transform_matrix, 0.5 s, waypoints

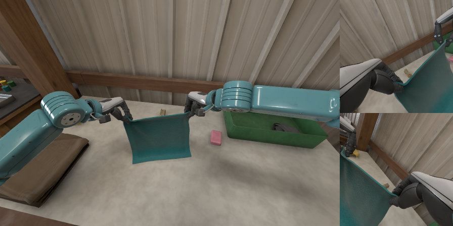R 531 -114 224, 15 24 -96, 96 21 20, 0, tips 15 38 125, 22 51 126, 4 50 125. L 529 122 218, 12 -35 -93, -95 22 -20, 0, tips 15 -38 126, 21 -50 125, 5 -50 126. Base. Head -5 42. Camera 148 -7 579, 74 -6 -67, -9 -100 0
right matrix: -0.250 0.957 0.149 0.531 0.947 0.210 0.242 -0.114 0.200 0.202 -0.959 0.224; gripper: 0.000; thumb: 0.015 0.038 0.125; index: 0.022 0.051 0.126; middle: 0.004 0.050 0.125
left matrix: -0.279 -0.953 0.119 0.529 -0.912 0.223 -0.345 0.122 0.302 -0.205 -0.931 0.218; gripper: 0.000; thumb: 0.015 -0.038 0.126; index: 0.021 -0.050 0.125; middle: 0.005 -0.050 0.126
base: 0.000 0.000 0.000
head: -0.087 0.732

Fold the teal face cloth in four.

right matrix: -0.249 0.957 0.150 0.560 0.948 0.209 0.241 -0.117 0.199 0.202 -0.959 0.194; thumb: 0.016 0.053 0.120; index: 0.020 0.041 0.122; middle: 0.004 0.047 0.123
left matrix: -0.272 -0.951 0.147 0.559 -0.915 0.209 -0.345 0.119 0.298 -0.228 -0.927 0.188; thumb: 0.017 -0.055 0.120; index: 0.021 -0.040 0.122; middle: 0.005 -0.045 0.123
